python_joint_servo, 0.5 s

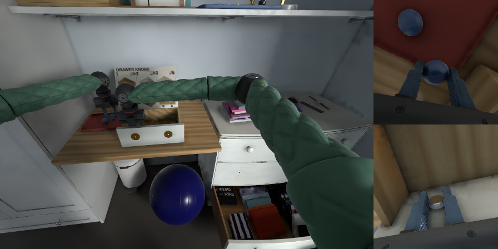R joints 92 21 -95 95 -89 85 82, 778 66 68, 0 0 -100, -15 -99 0, 22. L joints 93 32 -96 74 93 -86 -133, 960 202 76, 0 0 -100, 11 -99 0, 37. Torso joints 604. Base. Camera 151 -22 532, 78 -22 -58, -27 -96 0
right.servo_j([1.608, 0.367, -1.657, 1.655, -1.558, 1.492, 1.433])
right.gripper.move(0.022)
left.servo_j([1.621, 0.562, -1.678, 1.283, 1.626, -1.497, -2.316])
left.gripper.move(0.037)
torso.move(0.604)
base.move(0.000, 0.000, 0.000)

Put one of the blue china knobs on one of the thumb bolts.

right.servo_j([1.610, 0.367, -1.656, 1.656, -1.556, 1.494, 1.434])
right.gripper.move(0.000)
left.servo_j([1.647, 0.600, -1.699, 1.353, 1.623, -1.475, -2.284])
left.gripper.move(0.029)
torso.move(0.602)
